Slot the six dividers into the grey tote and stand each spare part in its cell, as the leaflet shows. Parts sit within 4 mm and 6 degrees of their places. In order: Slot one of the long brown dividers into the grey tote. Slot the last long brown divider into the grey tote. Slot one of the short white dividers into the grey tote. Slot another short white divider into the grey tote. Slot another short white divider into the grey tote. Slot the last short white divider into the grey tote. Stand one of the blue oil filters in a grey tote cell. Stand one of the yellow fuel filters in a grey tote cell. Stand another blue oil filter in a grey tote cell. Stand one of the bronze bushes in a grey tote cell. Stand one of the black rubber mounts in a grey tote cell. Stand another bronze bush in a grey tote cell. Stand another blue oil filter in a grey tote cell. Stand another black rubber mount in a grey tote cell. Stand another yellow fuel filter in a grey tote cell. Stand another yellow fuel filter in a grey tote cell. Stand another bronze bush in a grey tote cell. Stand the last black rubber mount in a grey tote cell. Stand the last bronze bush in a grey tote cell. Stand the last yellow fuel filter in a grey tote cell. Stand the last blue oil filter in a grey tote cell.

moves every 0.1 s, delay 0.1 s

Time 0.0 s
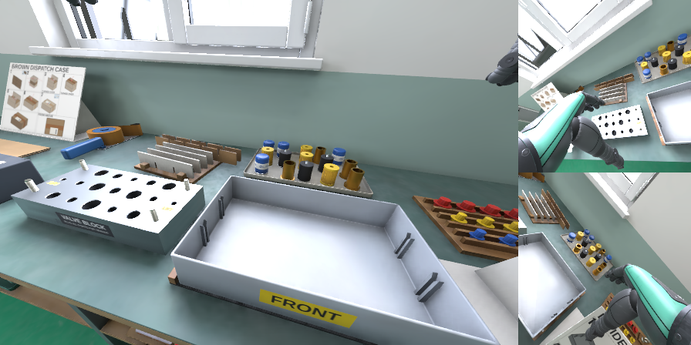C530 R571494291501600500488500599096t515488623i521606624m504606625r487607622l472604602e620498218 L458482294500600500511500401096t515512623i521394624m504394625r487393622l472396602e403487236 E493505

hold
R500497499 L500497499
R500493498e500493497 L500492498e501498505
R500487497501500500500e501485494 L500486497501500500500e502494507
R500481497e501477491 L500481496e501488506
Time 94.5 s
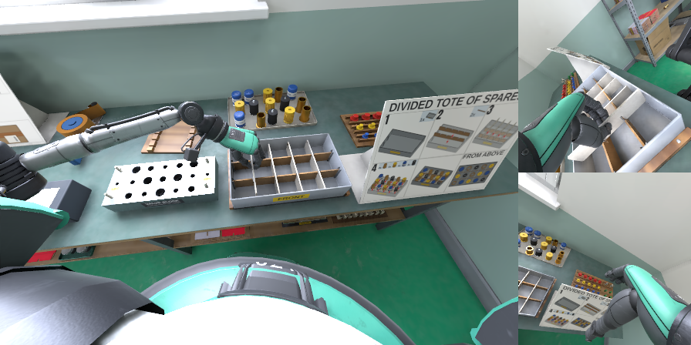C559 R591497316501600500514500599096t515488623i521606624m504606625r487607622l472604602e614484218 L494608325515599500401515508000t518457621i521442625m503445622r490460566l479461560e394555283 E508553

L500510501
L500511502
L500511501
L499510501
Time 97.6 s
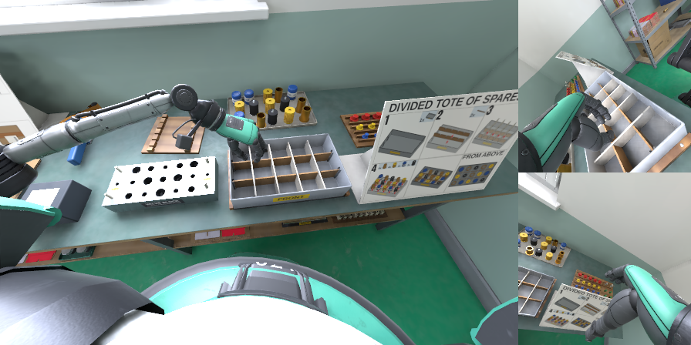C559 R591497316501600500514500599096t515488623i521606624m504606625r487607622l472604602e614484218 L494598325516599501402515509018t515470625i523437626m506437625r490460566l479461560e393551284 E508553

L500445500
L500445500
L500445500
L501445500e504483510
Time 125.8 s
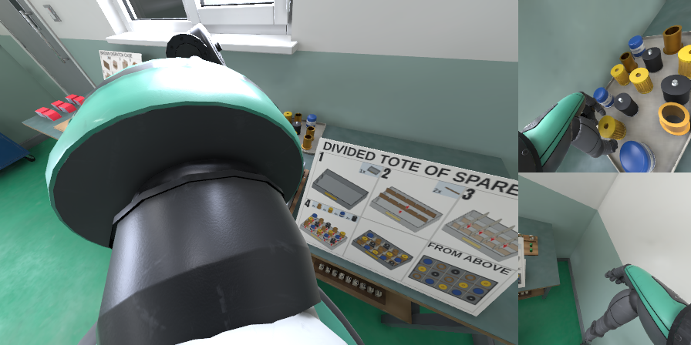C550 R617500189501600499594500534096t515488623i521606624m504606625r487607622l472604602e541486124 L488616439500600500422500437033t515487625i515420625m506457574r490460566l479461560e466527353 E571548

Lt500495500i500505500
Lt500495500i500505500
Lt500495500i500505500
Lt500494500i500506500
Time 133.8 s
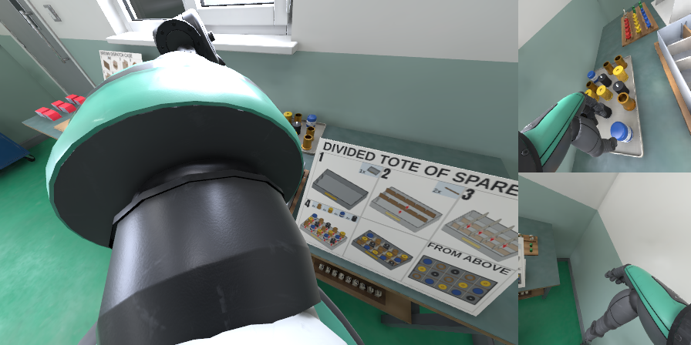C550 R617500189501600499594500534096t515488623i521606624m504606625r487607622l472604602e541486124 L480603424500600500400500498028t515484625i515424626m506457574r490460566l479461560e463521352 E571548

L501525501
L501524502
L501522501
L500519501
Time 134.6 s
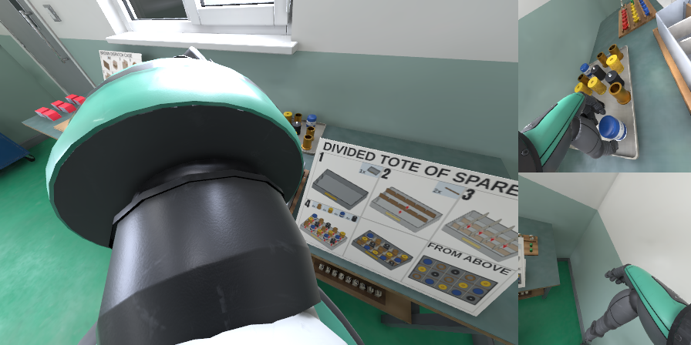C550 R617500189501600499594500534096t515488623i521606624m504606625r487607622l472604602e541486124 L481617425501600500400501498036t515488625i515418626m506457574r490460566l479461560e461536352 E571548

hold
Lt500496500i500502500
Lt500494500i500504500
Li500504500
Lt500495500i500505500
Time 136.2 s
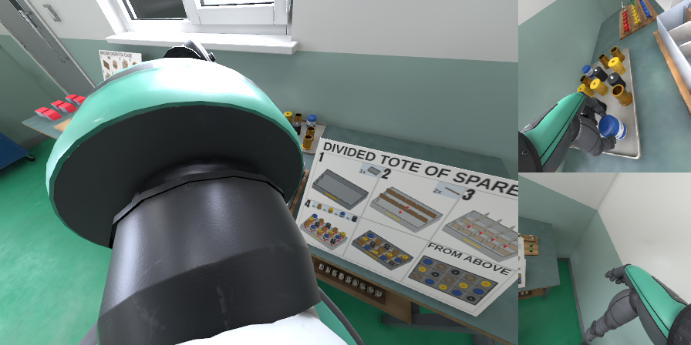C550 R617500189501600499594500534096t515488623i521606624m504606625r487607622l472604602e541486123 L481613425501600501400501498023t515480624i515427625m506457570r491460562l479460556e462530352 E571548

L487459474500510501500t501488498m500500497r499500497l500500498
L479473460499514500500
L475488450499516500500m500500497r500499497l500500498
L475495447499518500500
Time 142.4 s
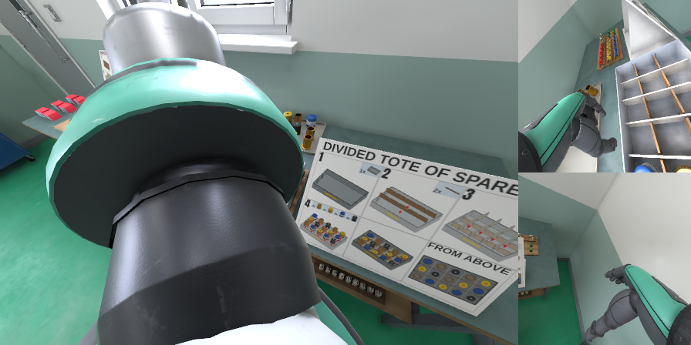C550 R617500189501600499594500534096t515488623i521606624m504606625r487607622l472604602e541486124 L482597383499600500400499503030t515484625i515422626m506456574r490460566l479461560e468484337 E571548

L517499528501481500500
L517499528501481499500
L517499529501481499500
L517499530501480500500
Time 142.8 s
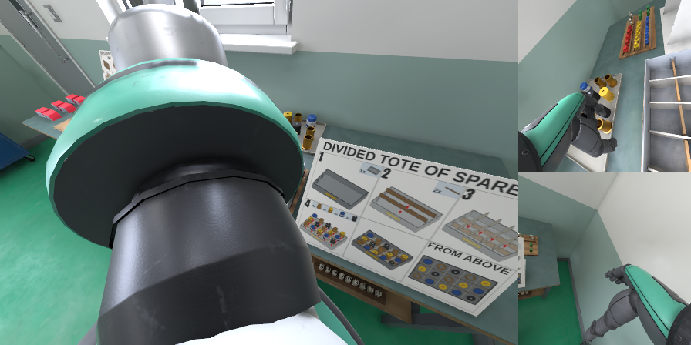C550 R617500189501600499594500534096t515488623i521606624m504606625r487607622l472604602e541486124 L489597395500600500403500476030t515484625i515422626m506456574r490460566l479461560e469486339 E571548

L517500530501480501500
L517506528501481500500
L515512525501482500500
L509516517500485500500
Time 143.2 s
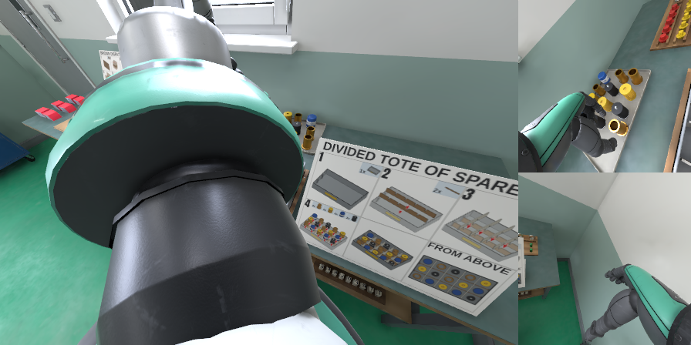C550 R617500189501600499594500534096t515488623i521606624m504606625r487607622l472604602e541486124 L496598407499600500413499450030t515484625i515422626m506456574r490460566l479461560e473488341 E571548

L504516508501489500500
L501511502
L500504500501498500500
hold
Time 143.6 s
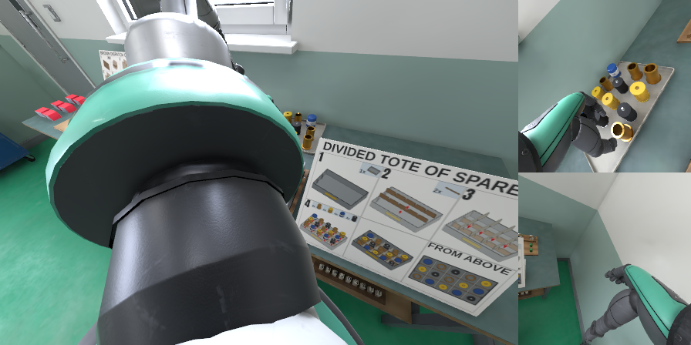C550 R617500189501600499594500534096t515488623i521606624m504606625r487607622l472604602e541486123 L498604412500600500422500437030t515484625i515422626m506456574r490460566l479461560e472492344 E571548

hold
L500509500t500501500i500499500e501506504
L500518500
L500523500
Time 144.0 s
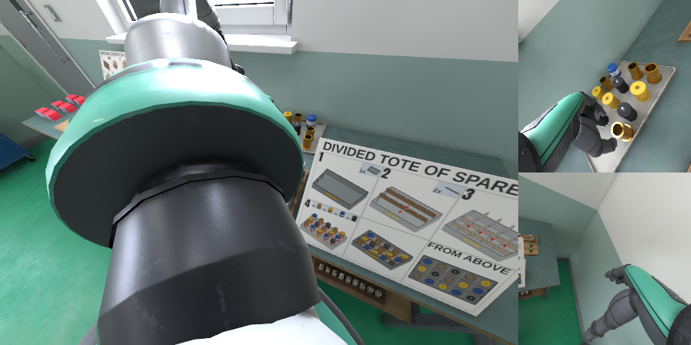C550 R617500189501600499594500534096t515488623i521606624m504606625r487607622l472604602e541486124 L498605412500600500423500437030t515484625i515422626m506456574r490460566l479461560e472493344 E571548

L500522501
L500520501
L500517500
L500510500
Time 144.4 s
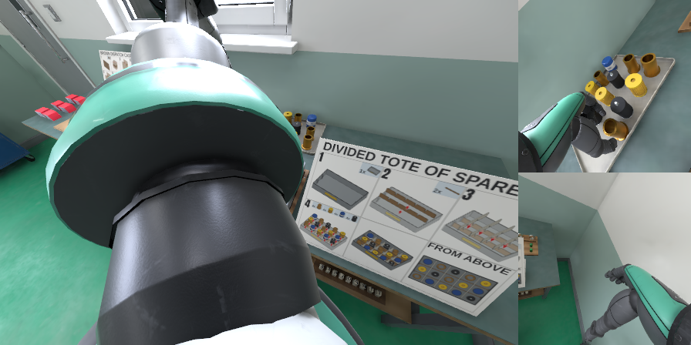C550 R617500189501600499594500534096t515488623i521606624m504606625r487607622l472604602e541486123 L498614412500600500423500437031t515485625i515422626m506456574r490460566l479461560e470500347 E571548

hold
hold
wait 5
Lt500494500i500506500
hold
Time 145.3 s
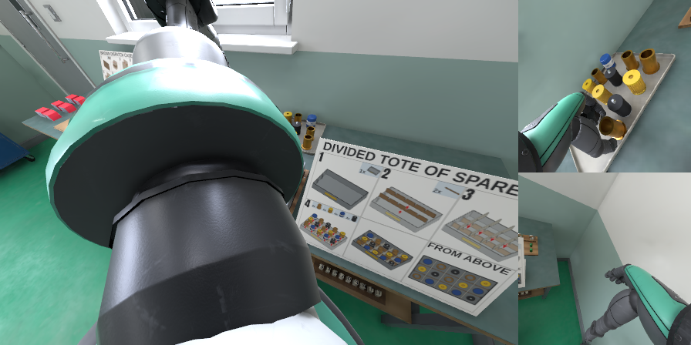C550 R617500189501600499594500534096t515488623i521606624m504606625r487607622l472604602e541486124 L498617412500600500423500437031t515485625i515422626m506456574r490460566l479461560e469502348 E571548

Li500506500
Lt500495500i500506500
Lt500495500i500506500
Lt500495500i500506500
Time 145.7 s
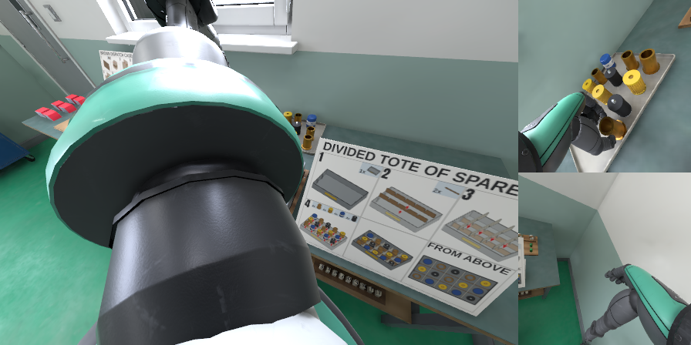C550 R617500189501600499594500534096t515488623i521606624m504606625r487607622l472604602e541486124 L498617412500600500423500437021t515479625i515428626m506456574r490460566l479461560e469502348 E571548

Lt500498499i500504499
Lt500494498i501508498m500500499r500500499l500500499
Lt501489497i502512497m500500497r500500497l500500497
Lt501487497i502512497l501500497
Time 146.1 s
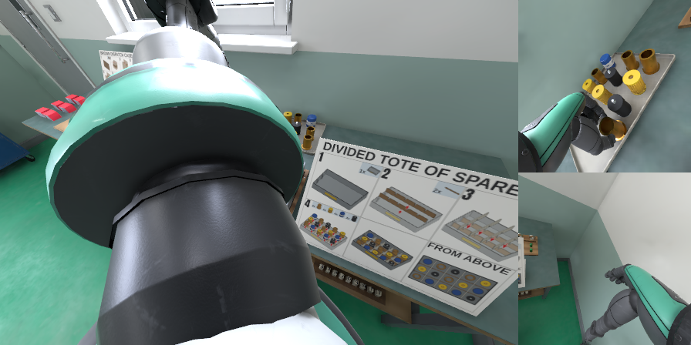C550 R617500189501600499594500534096t515488623i521606624m504606625r487607622l472604602e541486124 L498617412500600500423500437019t515477624i515431626m506456574r490460566l479461560e469502348 E571548

L499493500m500500497r500500497
L500482500m500500497r500500497l501499497
L498467500500502500500m500500497
L495455499500504500500m500500497r500500497l500500498
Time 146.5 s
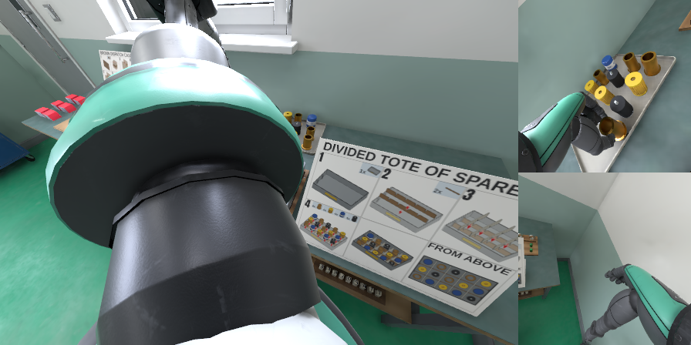C550 R617500189501600499594500534096t515488623i521606624m504606625r487607622l472604602e541486123 L498613412500600500423500437018t515477624i515431625m506456569r490460561l479461555e470500347 E571548

L485455497500508500500m500500497r500499497l500500498
L472465495500514500500
L459480493499518500500m500500497r500499498l500499498
L451491492499520500500
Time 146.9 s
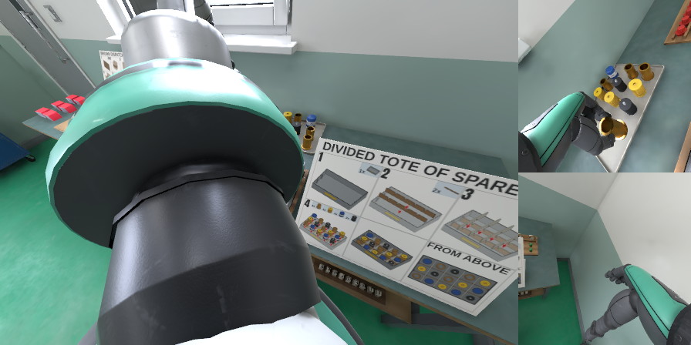C550 R617500189501600499594500534096t515488623i521606624m504606625r487607622l472604602e541486124 L490597411500600501414500449018t515476624i515431625m507456566r490459558l479460553e472490342 E571548

L447497488499519500500e486510503
L446498482499518500500m500499498r500499499l500499499e486510503
L447497476499516500500e486506500
L451497470500513500500e486502498
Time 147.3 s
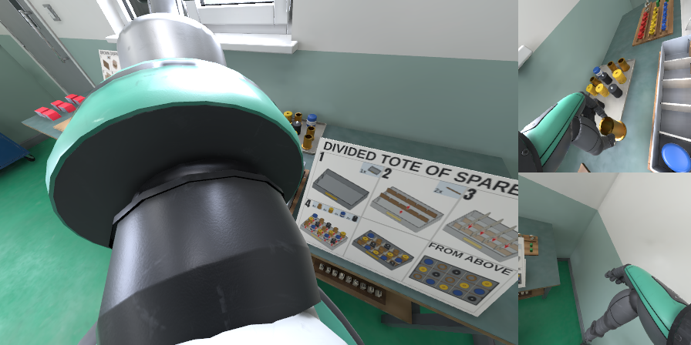C550 R617500189501600499594500534096t515488623i521606624m504606625r487607622l472604602e541486123 L469595405500600500404500472018t515476624i515431625m507455563r490459557l478459552e467492342 E571548

L455498464500510500500t502488498r499499499l500499499
L460498458499507500500
L467497453499504500500
L473498449
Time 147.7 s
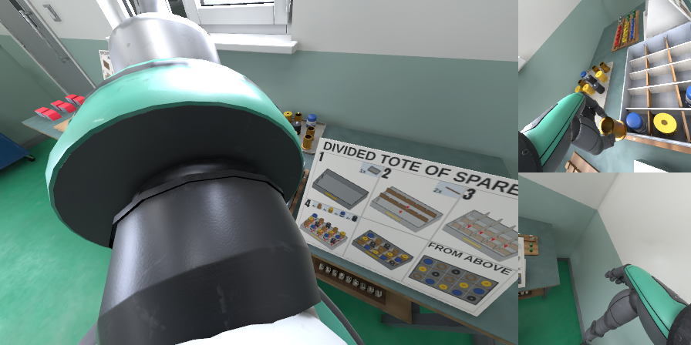C550 R617500189501600499594500534096t515488623i521606624m504606625r487607622l472604602e541486124 L452595390501600501401501485018t515477624i515431625m507455563r490458556l478458551e461491340 E571548

L480498446499498501500
L485498444499495501500
L490499443499492500500
L494501443499490500500e505486489
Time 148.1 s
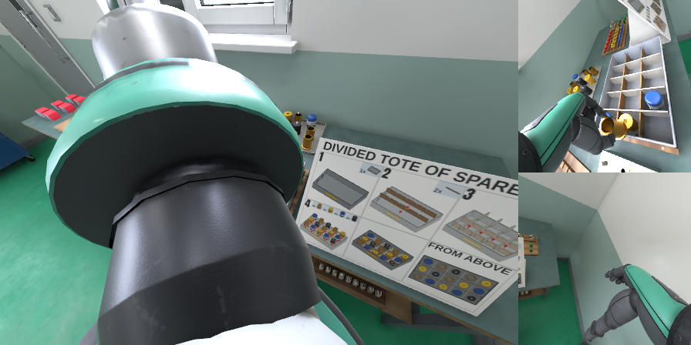C550 R617500189501600499594500534096t515488623i521606624m504606625r487607622l472604602e541486124 L444594368500600501402500481018t516476624i515431625m507455563r490458556l478458551e459484333 E571548

L497507454499490500500e508495499
L499515472499492500500e502504506
L500517488499494500500
L500510496
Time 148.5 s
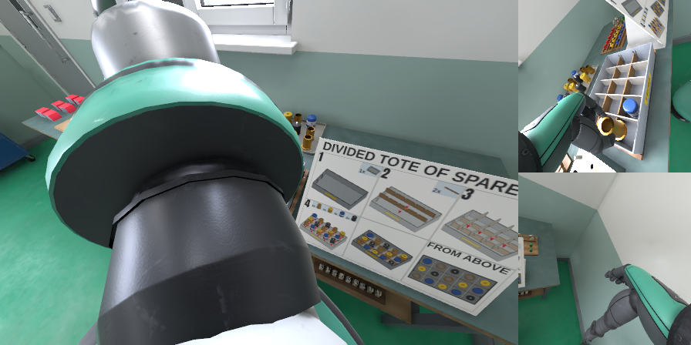C550 R617500189501600499594500534096t515488623i521606624m504606625r487607622l472604602e541486124 L442598353500600500405500470018t516477624i515431625m507455563r490458556l478458551e460481332 E571548

hold
hold
hold
hold
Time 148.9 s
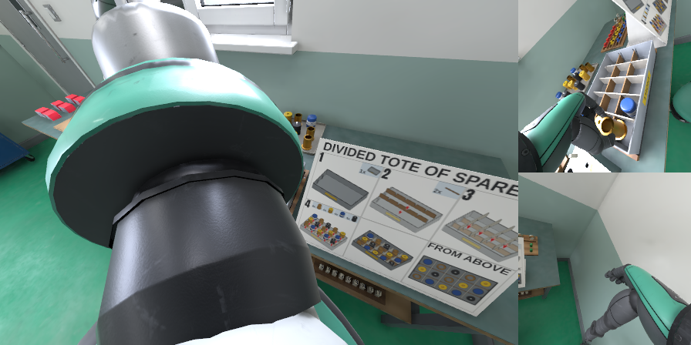C550 R617500189501600499594500534096t515488623i521606624m504606625r487607622l472604602e541486124 L443600352500600500406500467018t516477624i515431625m507455563r490458556l478458551e459482332 E571548

L500508501
L500518501
L500526500
L500528500
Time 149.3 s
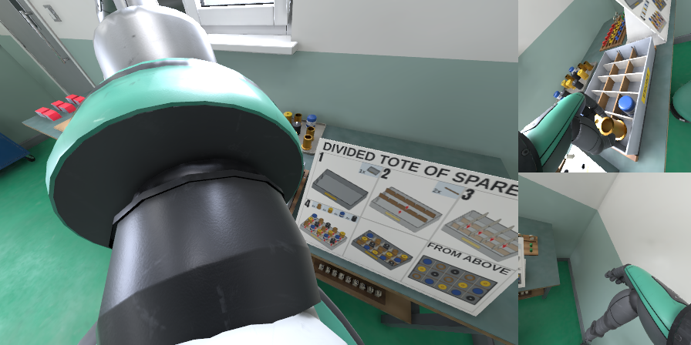C550 R617500189501600499594500534096t515488623i521606624m504606625r487607622l472604602e541486124 L443605352500600500406500467018t516476624i515431625m507455563r490458556l478458551e458485334 E571548

L500523500
L500516500
L500510499
L500508499
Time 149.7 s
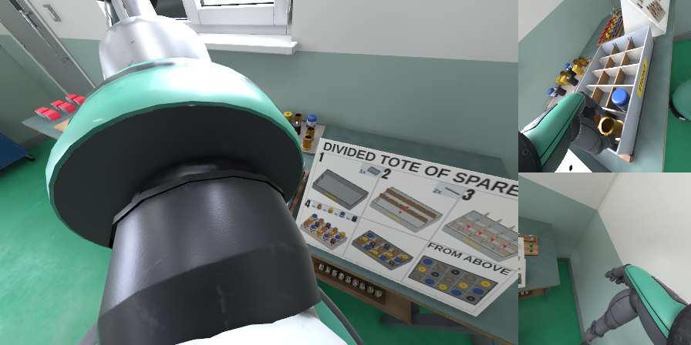C550 R617500189501600499594500534096t515488623i521606624m504606625r487607622l472604602e541486123 L443614352500600499405500467018t516477624i515431625m507455563r490458556l478458551e454492337 E571548

L500504500
hold
hold
hold
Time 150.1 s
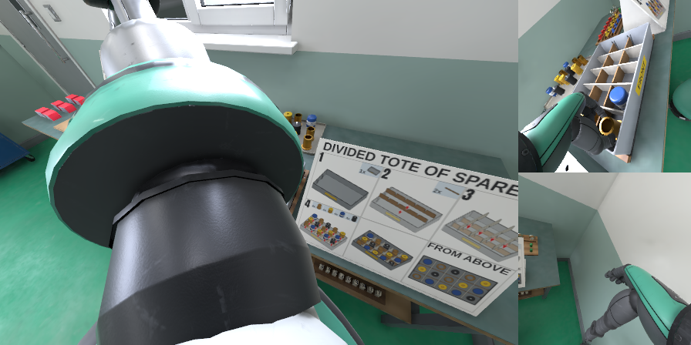C550 R617500189501600499594500534096t515488623i521606624m504606625r487607622l472604602e541486123 L443616352500600500406500467018t516477624i515431625m507455563r490458556l478458551e453494338 E571548

Lt500494499i501506499
Lt501500500i500501500
Lt500501500i500499500
Lt500502500i500498500
Lt500502500i500498500
Lt500503500i500497500
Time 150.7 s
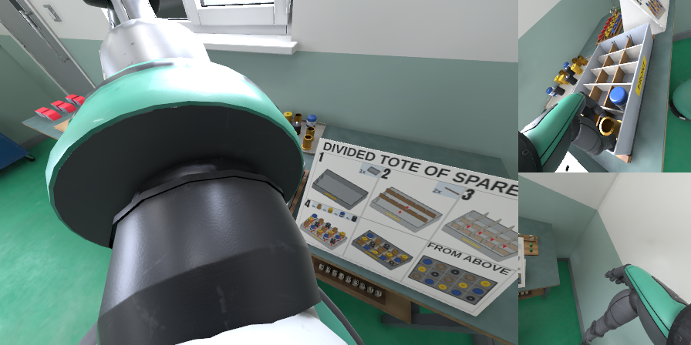C550 R617500189501600499594500534096t515488623i521606624m504606625r487607622l472604602e541486124 L443616352500600500406500467022t516479625i515429626m507455563r490458556l478458551e453493338 E571548

Li500497500m500501502r500501502l500501501
Lm500501506r501503503
Lm500502507r500501506l501502505
Lm500501507r500501504l501501503
L500494500m500500506r500500503l501501506
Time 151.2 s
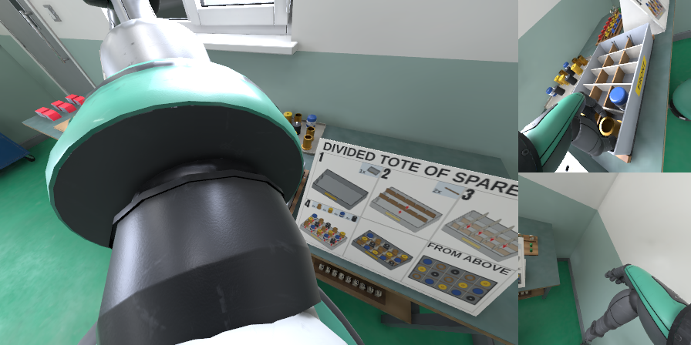C550 R617500189501600499594500534096t515488623i521606624m504606625r487607622l472604602e541486124 L443616352500600500406500467025t516481625i515426626m507457569r490460560l478460554e453493338 E571548

L500482500t499500500r500500502
L503469505r500500502l500501504
L507459514500499500500r500500502l500500502
L514463528500498500500r500500502l500500501
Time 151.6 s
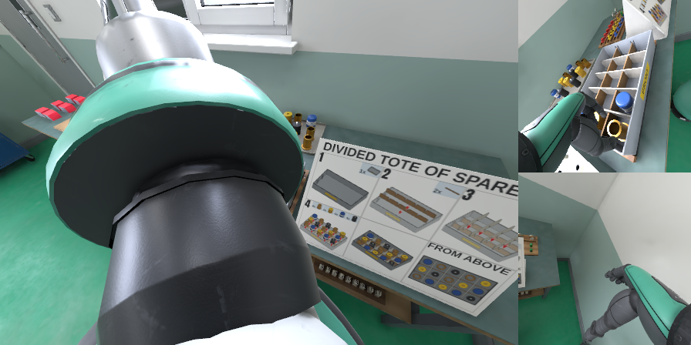C550 R617500189501600499594500534096t515488623i521606624m504606625r487607622l472604602e541486124 L443607353500600500406500467025t515481625i515426626m507457574r490460563l478461559e456488335 E571548

L520477541500497500500r500500502
L525491550500497500500
L527497553500497500500r500500501
L529498552500497499500
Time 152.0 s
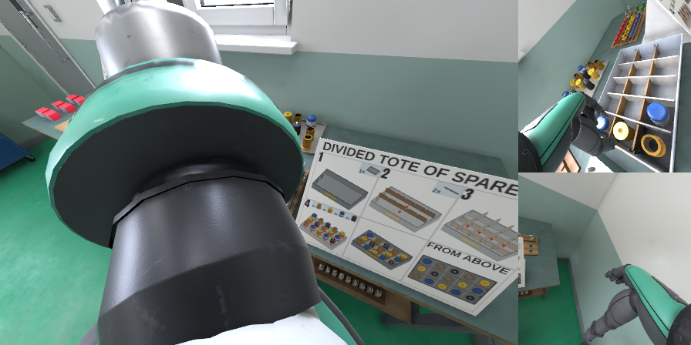C550 R617500189501600499594500534096t515488623i521606624m504606625r487607622l472604602e541487124 L450599368500600500407499464025t515481625i515426626m507457574r490460565l478461559e462482334 E571548

L530498550501496499500
L532498549501496500500
L533498549501496500500
L535498548501496500500
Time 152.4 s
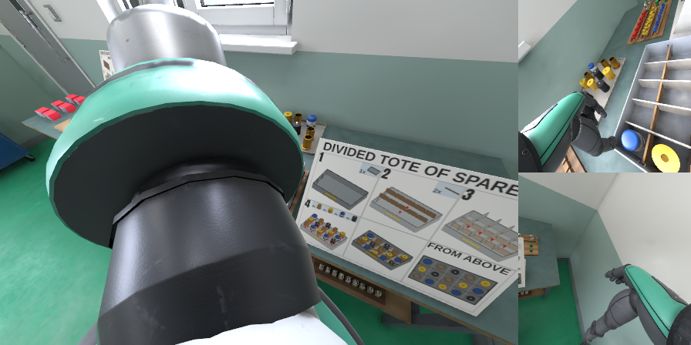C550 R617500189501600499594500534096t515488623i521606624m504606625r487607622l472604602e541486124 L462598388500600499409500460025t515481625i515426626m507457574r490460566l478461559e466486338 E571548

L536499547501496500500
L538499546501497500500
L539499544501497500500m500500501e516518514
L540499543501496500500e518519513
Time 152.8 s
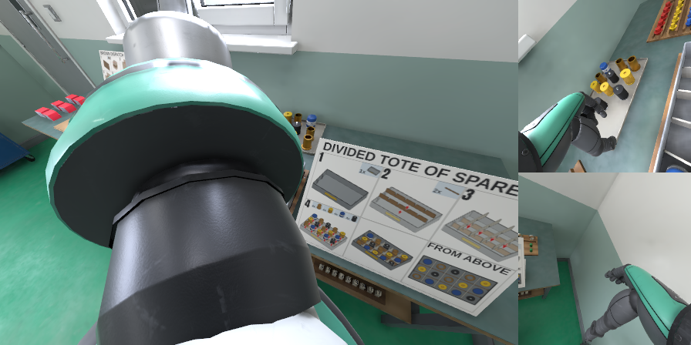C550 R617500189501600499594500534096t515488623i521606624m504606625r487607622l472604602e541486123 L479598409500600499411500455025t515481625i515426626m507457574r490460566l478461559e471491343 E571548

L541499542501496500500e518521513
L542500541501496500500
L542504539501497500500
L534511530501497500500
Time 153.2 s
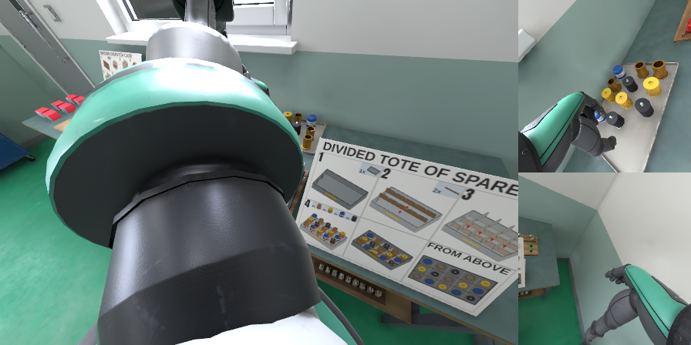C550 R617500189501600499594500534096t515488623i521606624m504606625r487607622l472604602e541486124 L494597424500600499413499451025t515481625i515426626m507457574r490460566l478461559e478500349 E571548

L521519518
L508519508
L501511503
hold
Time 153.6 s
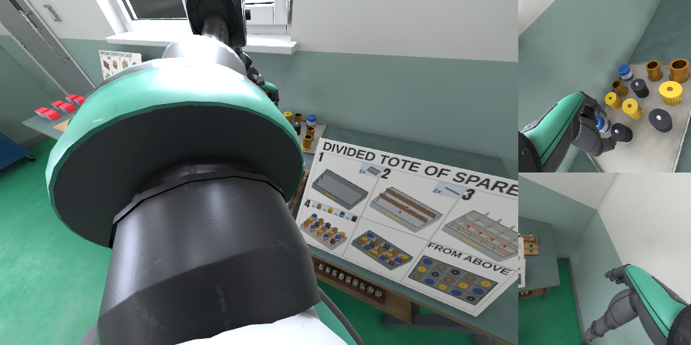C550 R617500189501600499594500534096t515488623i521606624m504606625r487607622l472604602e541486123 L503604433500600499415499448025t515481625i515426626m507457575r490460566l478461559e482511352 E571548

hold
hold
L498509500t500504500i500495500
L497518500t500506500i500493500
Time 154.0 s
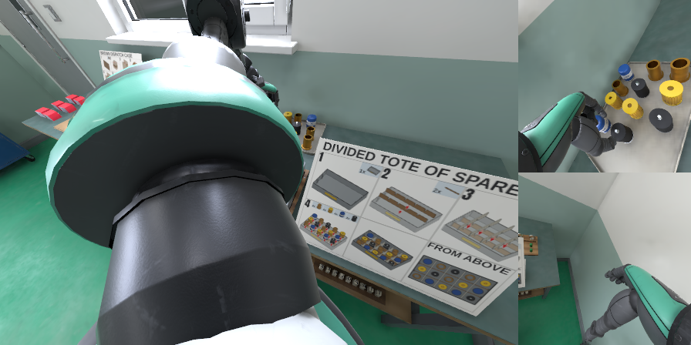C550 R617500189501600499594500534096t515488623i521606624m504606625r487607622l472604602e541486124 L503604433500600500415500448025t515481625i515426626m507457575r490460566l478461559e481512353 E571548

L497524500t500506500
L498523501
L499521500
L500518500
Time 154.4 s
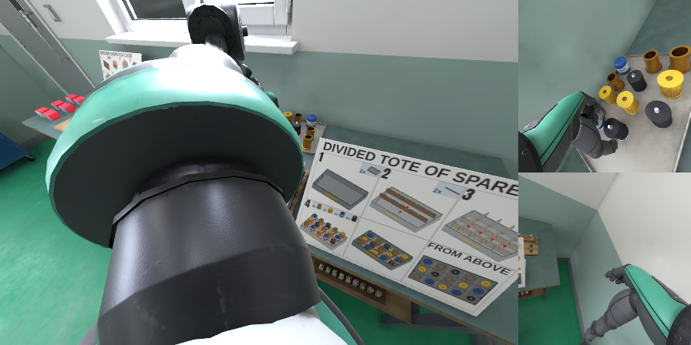C550 R617500189501600499594500534096t515488623i521606624m504606625r487607622l472604602e541486123 L502613433500600500415500448034t515487625i515419626m507457575r490460566l478461559e480518354 E571548

L500511500
hold
hold
hold
Lt501495500i500503500
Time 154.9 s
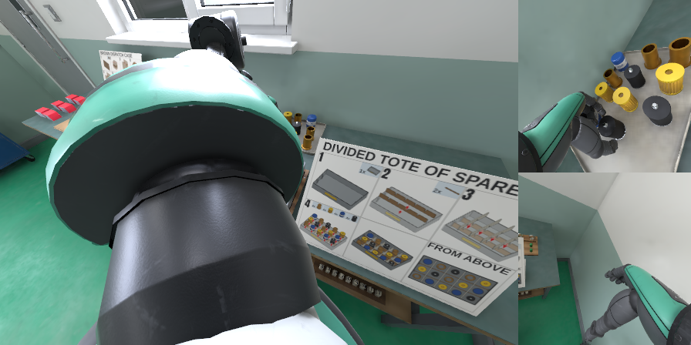C550 R617500189501600499594500534096t515488623i521606624m504606625r487607622l472604602e541486124 L502617433500600500415500448035t515487625i515419626m507457575r490460566l478461559e479522355 E571548

Lt501493500i500505500
Lt500494500
Lt500495500i500506500
Lt500496500i500506500
Lt500496500i500506500
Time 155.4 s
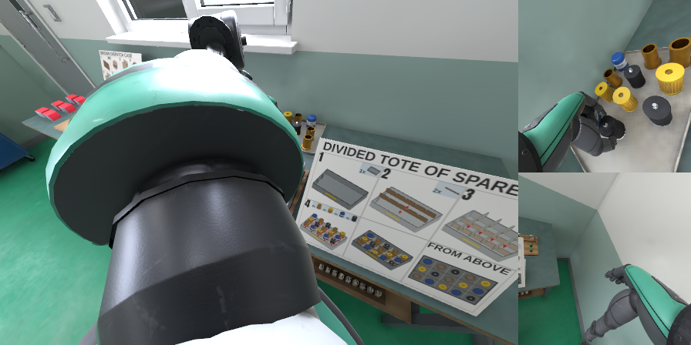C550 R617500189501600499594500534096t515488623i521606624m504606625r487607622l472604602e541486124 L502617433500600500415500448025t515481625i515424626m507457575r490460566l478461559e478522355 E571548

Lt500499499i500502499
Lt500495499i500506499m500500499
Lt501491498i501510498m500500497r500500497l501500498
Lt501488498i501512498
L500497500m500500497r500500497l501500497
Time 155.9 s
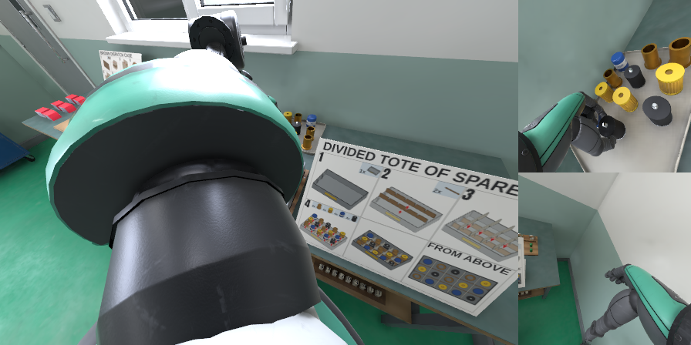C550 R617500189501600499594500534096t515488623i521606624m504606625r487607622l472604602e541486124 L502617433500600500415500448022t515479624i515428625m507457573r490460564l479461558e478522355 E571548

L500487500t500488498i501512498m500500497r500500497
L500474499m500500497l501500498e506479497
L499461496500502500500m500500497r500500497l500500498e507468494
L495455491500506500500e505464491
